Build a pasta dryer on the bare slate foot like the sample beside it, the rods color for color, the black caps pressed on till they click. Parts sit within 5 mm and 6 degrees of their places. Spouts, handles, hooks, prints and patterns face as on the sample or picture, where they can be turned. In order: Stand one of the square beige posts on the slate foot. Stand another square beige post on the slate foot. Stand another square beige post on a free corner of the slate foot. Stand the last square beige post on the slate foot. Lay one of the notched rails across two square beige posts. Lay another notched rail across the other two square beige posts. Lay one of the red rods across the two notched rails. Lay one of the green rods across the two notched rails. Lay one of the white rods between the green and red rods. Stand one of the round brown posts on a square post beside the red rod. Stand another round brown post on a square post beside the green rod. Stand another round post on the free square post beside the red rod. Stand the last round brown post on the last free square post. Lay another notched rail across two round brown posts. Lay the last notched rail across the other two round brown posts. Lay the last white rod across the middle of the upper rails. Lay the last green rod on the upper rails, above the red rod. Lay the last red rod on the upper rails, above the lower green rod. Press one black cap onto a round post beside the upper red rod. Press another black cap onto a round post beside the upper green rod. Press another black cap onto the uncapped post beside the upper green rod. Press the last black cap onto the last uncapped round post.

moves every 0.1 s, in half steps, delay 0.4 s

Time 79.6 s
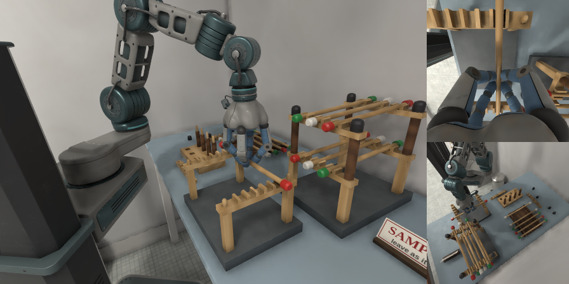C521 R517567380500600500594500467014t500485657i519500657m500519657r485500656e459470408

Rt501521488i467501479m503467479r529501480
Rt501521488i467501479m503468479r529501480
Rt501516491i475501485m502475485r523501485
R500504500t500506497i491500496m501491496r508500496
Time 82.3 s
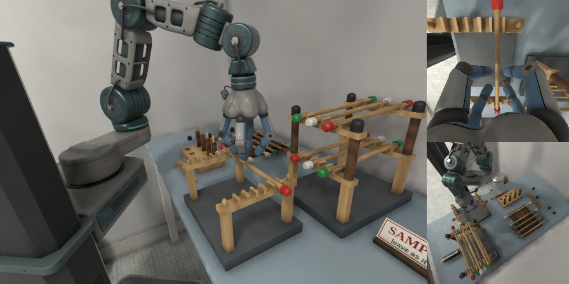C521 R518558384500600500594500467041t500470657i529500657m500530657r471500658e455468412

R522528600
R522530600e517522534
R523534598e521530536
R523536596e525524534
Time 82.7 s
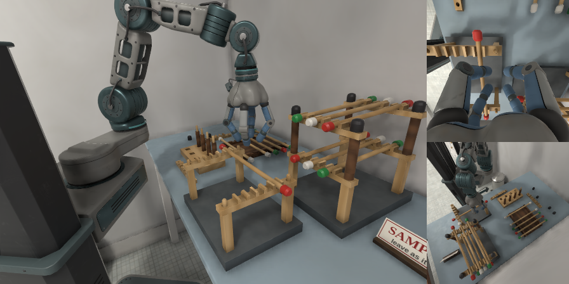C521 R523559404500600500594500466041t500470657i529500657m500530657r471500658e457470418

R525538596502502498500e529524534
R525538596e529532538
R523538596e531534540
R523538596500500500500
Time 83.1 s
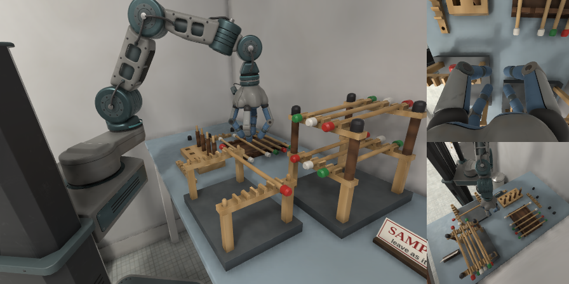C521 R528566426499600499594500466041t500470657i529500657m500530657r471500658e462475426

R525540594
R523540594
R521538596502502498500
R525538596
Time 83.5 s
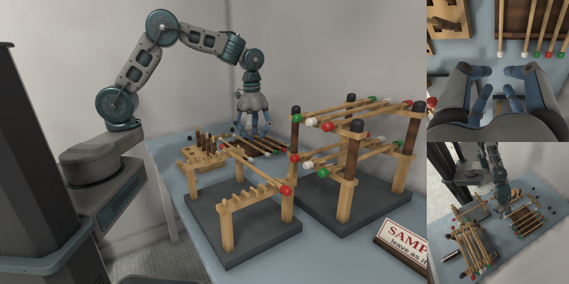C521 R533574447500600500594500465041t500470657i529500657m500530657r471500658e469482435

R525538596
R525538592
R521532584
R519528574
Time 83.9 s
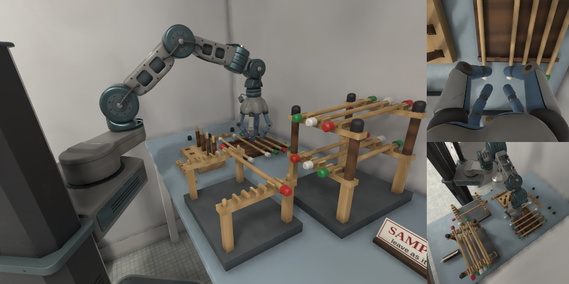C521 R538582468499600500593500464041t500470657i529500657m500530657r471500658e477493445

R517524558
R513522540
R508516522
R502510508
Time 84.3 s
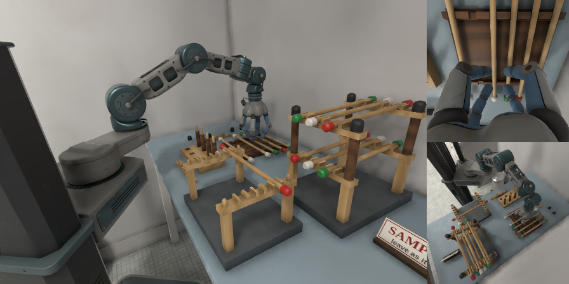C521 R543590487499600500593500464041t500470657i529500657m500530657r471500658e484506454

R502504502500502500500
hold
hold
hold
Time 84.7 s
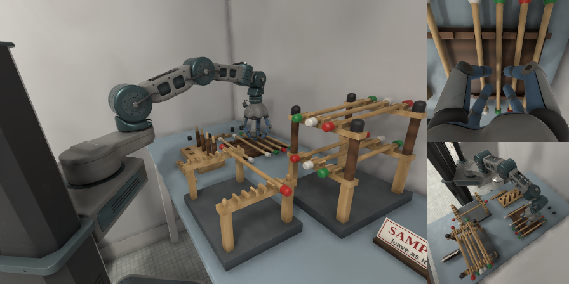C521 R545594495500600500593500464041t500470657i529500657m500530657r471500658e486513456

R500516498t500504500i496500500m500495500r506500500
R502530498
R502530498t500504500i496500500m500495500r506500500
R502522500t500504500i496500500m500495500r506500499
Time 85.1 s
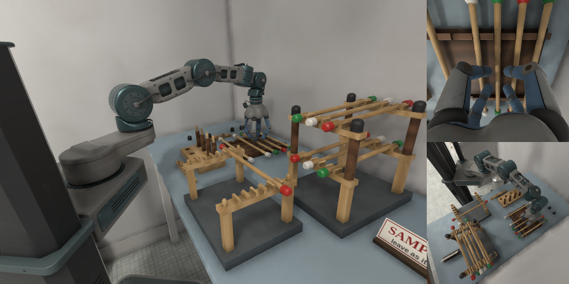C521 R545595495500600500593500463041t500470657i529500657m500530657r471500658e487514456

R500512500t500504500i496500500m500495500r506500500
Rt500504500i496500500m500495500r505500500
R500502500t500505500i496500500m500495500r505500500
Rt500504500i496500500m500498500r501500500
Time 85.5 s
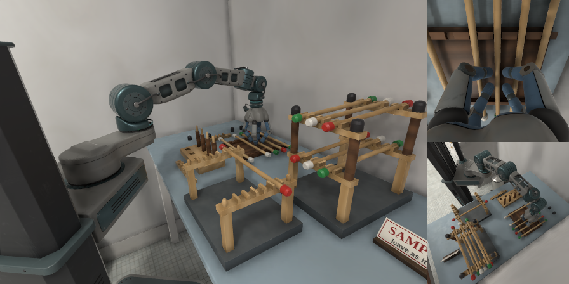C521 R545600495500600500593500463032t500474657i526500657m500525657r476500658e488517456

Rt500505500i495500500m500500499
R500498498t500501500i499500500m500498499r503500499
R500490498t500508496i488500494m500485493r516500492
R500478498t500515491i476500485m500473485r528500484
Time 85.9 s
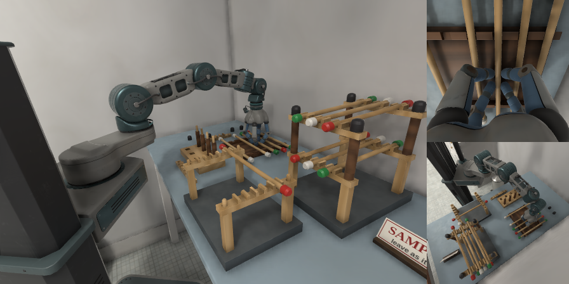C521 R545601495500600500593500463022t500479657i521500657m500521658r481500658e488517456

R496454496t500521487i468500478m500466478r534500477
R494434486i469500480m500468479
R487426466t500518489i470500481e468436484
R479426444500500500500
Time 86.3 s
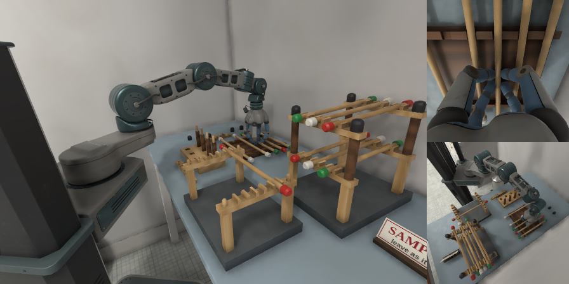C521 R545600495500600500593500463018t500482657i519500657m500519657r483500657e488516456

R469434426
R467444413
R465454407
R463460407
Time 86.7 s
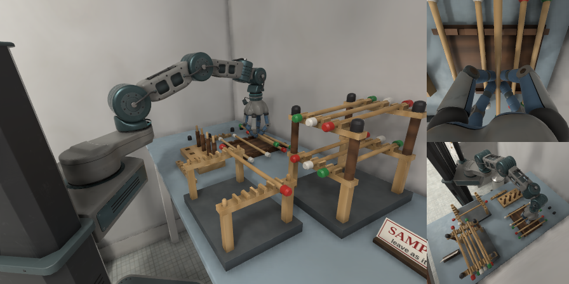C521 R543586489500600500593500463015t500484655i518500656m500518657r484500657e482502452

R461466405498498502500
R461468403
R463470403
R463472401
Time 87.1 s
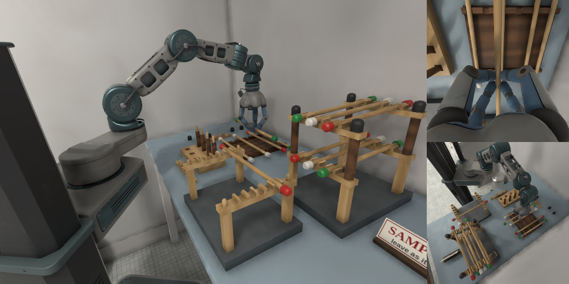C521 R536575471500600501593500463015t500484655i518500656m500518657r484500657e471486443

R463474401
R461476401500498500500
R461478401
R463478401
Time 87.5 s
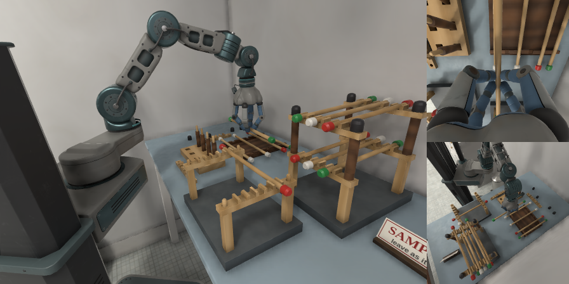C521 R528568450500600500593500464015t500484655i518500656m500518657r484500657e461476433

R463480401498500502500
R463480401
R463482401498498502500
R464484399
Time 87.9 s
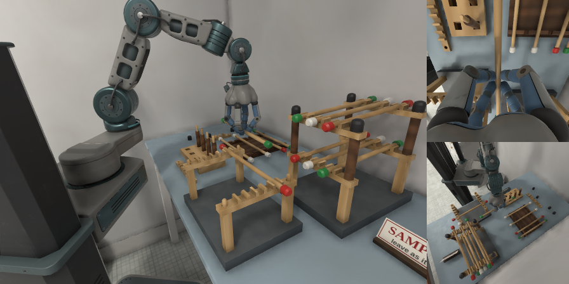C521 R519563429501600501594500465015t500484655i518500656m500518657r484500657e451469425

R462488399
R462490399
R461494401
R463500403t500517491i471501481m499468479r532501478
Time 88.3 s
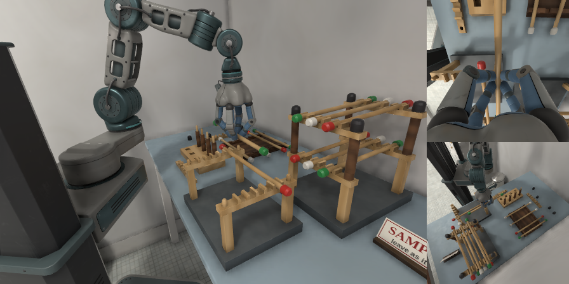C521 R511559408500600500594500466015t500484655i518500656m500518657r484500657e445466419

R467510413i471501481m499468479r532501478e502506476
R471520428i471501481m499468479r532501478
R481526450498498500500t500517490i471501481m499468479r532501478
R490530468i471501481m499468479r532501478
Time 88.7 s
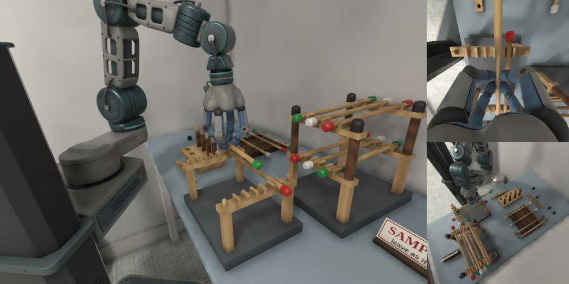C521 R503557386500600500594500466015t500484655i518500656m500518657r484500657e443464415

R494526486i471501481m499468479r532501478
R496514496i471501481m499469479r532501478
R500506500i471502481m499469479r532502478
Ri471502481m499468479r532502478
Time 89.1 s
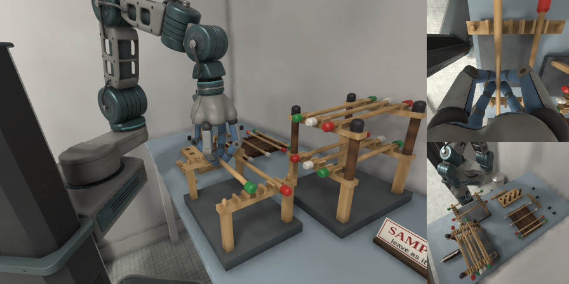C521 R498561372500600500594500467015t500484656i518500656m500518657r484500657e445466410

Ri471502481m499468479r532502478
Ri471502481m499468479r532502478
Ri471502481m499468479r532502478
R500504500i471502481m499468479r532502478
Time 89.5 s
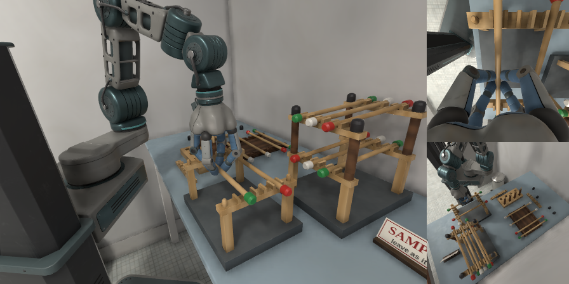C521 R497565371500600500594500466015t500484656i518500656m500518657r484500657e446466409

R500510500500502500500i471502481m499468479r532502478
R500514500i471502481m499468479r532502478
R500516500i471502481m499468479r532502478
R500514500i471502481m499468479r532502478
R500510500i471502481m499468479r532502478
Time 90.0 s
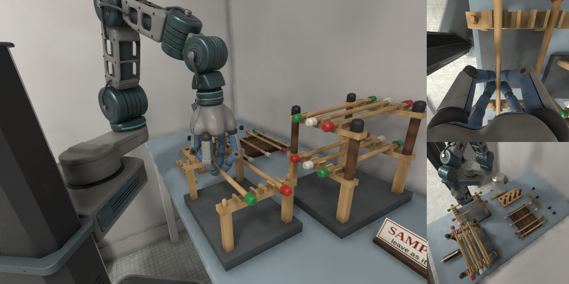C521 R497566371500600500594500466015t500484656i518500656m500518657r484500657e446466409

Ri471502481m499468479r532502478
Ri470502481m499469480r532502478
Rt500517491i470502481m499469480r532502478
Ri470502481m499469479r532502478
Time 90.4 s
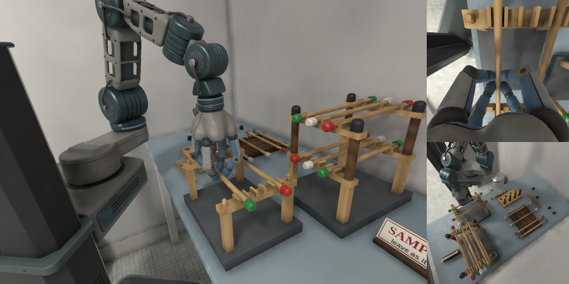C521 R497569371500600500594500466015t500484656i518500656m500518657r484500657e447467408

Rt500513493i477502486m499475485r525502484
R500502500t500504498i492501496m500491496r509501496
Rt500499500i501500500m500501500r499500500
Rt500497500i503500500m500503500r497500500
R500496500t500495500i505500500m500505500r495500500
R500486500t500489500i510500500m500510499r488500499
R500476500t500488501i511500501m500511500r487500500
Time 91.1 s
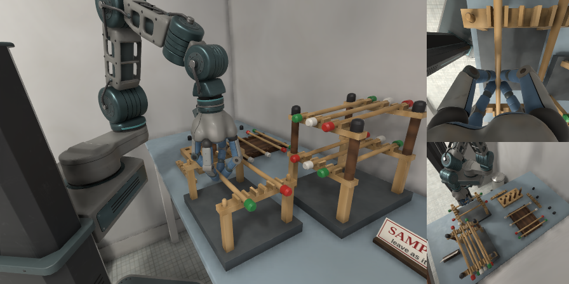C521 R497569371500600500594500466017t500483656i519500656m500518657r483500657e447467408

R500460502t500493501i506500501m500507500r491500500
R502448508t500498501m500502501r497500501
R504450530r501500500
R509460552
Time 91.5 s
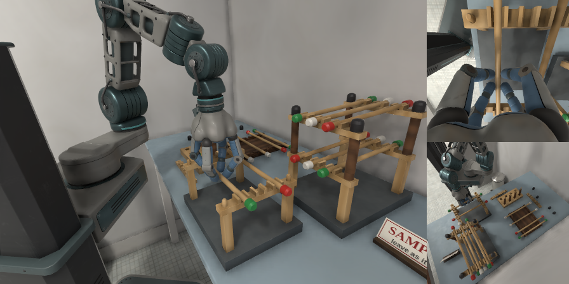C521 R497567371500600500594500466032t500475656i526500657m500525657r475500657e446466409

R513476578
R517490596
R516500606502502500500
R518506606
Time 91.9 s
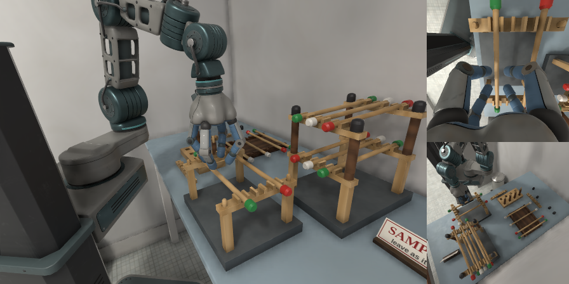C521 R498557375500600499594500465041t500470657i530500657m500530657r470500658e441465414

R518512604
R518516604
R518520606
R518522606
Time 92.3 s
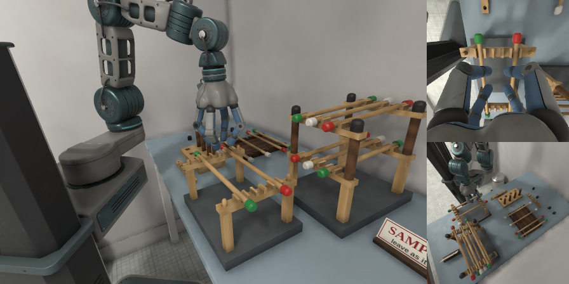C521 R501555396500600500594500465040t500470657i530500657m500530658r470500657e438464420

R516524604
R516524602500502500500
R516526602
R518528602
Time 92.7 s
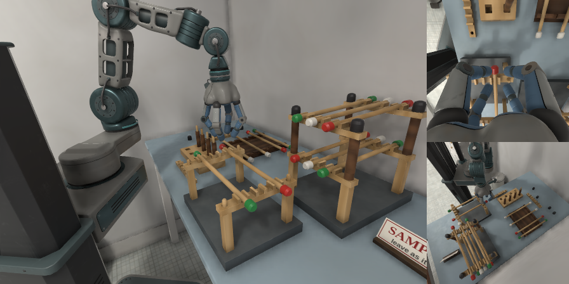C521 R505559419500600500594500465040t500470657i530500657m500530658r470500657e440466425

R518532602
R516534600502500498500
R517538598e529536544
R517542596
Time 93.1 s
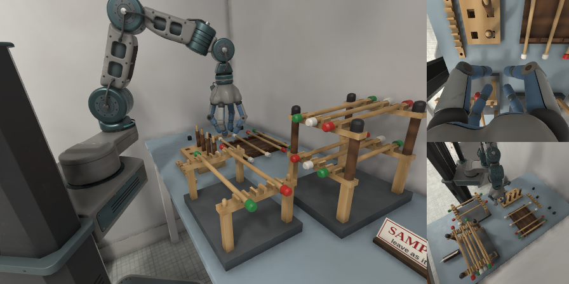C521 R509564441499600499593500464040t500470657i530500657m500530658r470500657e446469432

R517550592
R517558584
R513566564
R509568544
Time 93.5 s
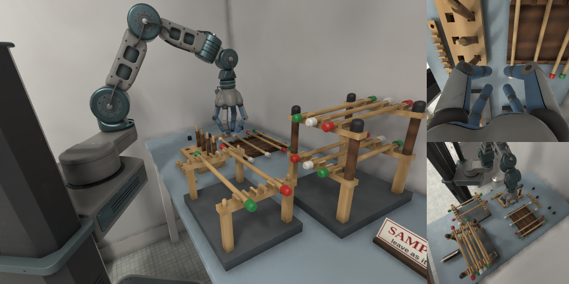C521 R513572463499600499593500463040t500470657i530500657m500530658r470500657e453477442

R506560524
R504548510502502498500
R502530502
R500516500
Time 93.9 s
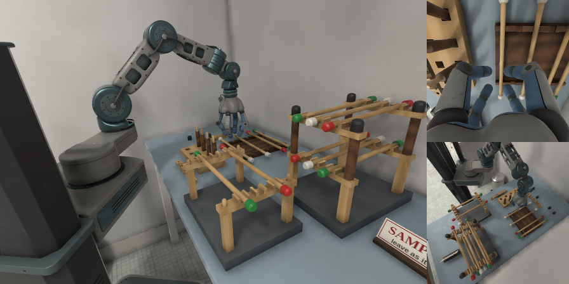C521 R516585480499600499593500463040t500470657i530500657m500530658r470500657e461487451

hold
R500502498
hold
hold
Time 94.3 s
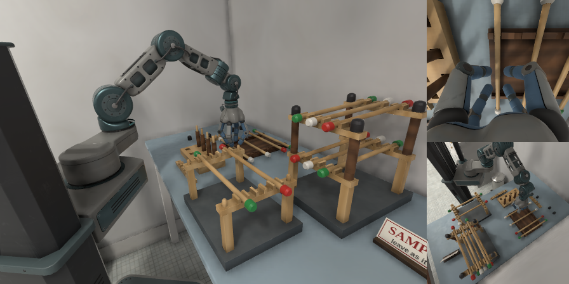C521 R516594482500600500593500463040t500470657i530500657m500530658r470500657e463490453

R498516500t500505500i495500500m500495500r505500500
R498530500
R498530500500498500500i495500500m500495500
R500520500t500505500i495500500m500495500r505500500
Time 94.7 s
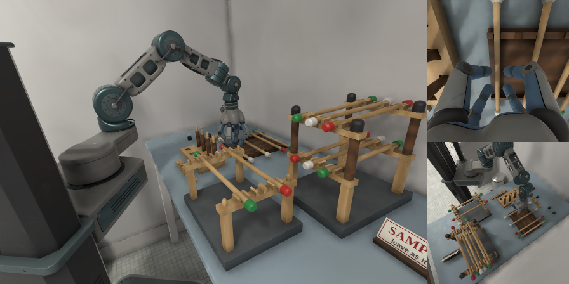C521 R516595482500600500593500463040t500470657i530500657m500530658r470500657e463490453

R500512500t500505500i495500500m500495500r505500500
Rt500505500i495500500m500495500r505500500
Rt500505500i495500500m500495500r505500500
R500500500t500505500i495500500m500495500r505500500
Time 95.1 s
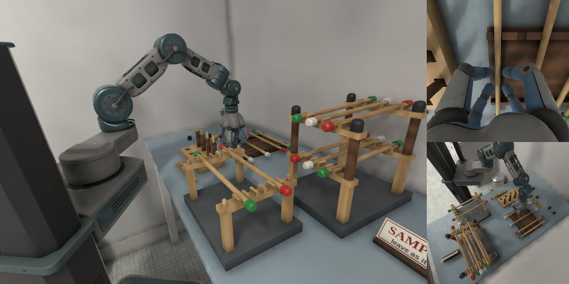C521 R516600482500600500593500463031t500475657i525500657m500525658r475500657e465493454

Rt500501499i498500499m500498499r501500499
R500500500t500508495i486500493m500486492r513500493
R500490500t500516490i474500484m500474484r525500485
R500476498t500521487i468500478m500467478r532500479
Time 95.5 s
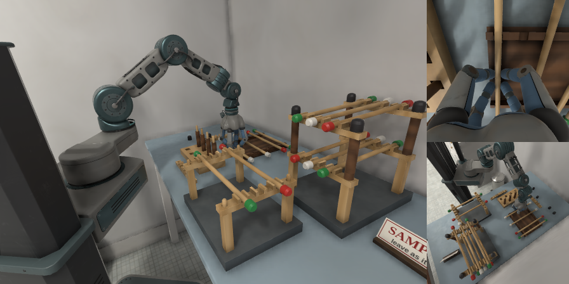C521 R516601482500600500593500463020t500481658i520500658m500520658r480500658e465493454

R498452496i469500480m500469480
R498432492t500519489i470500480
R498414480m500470480
R499408464
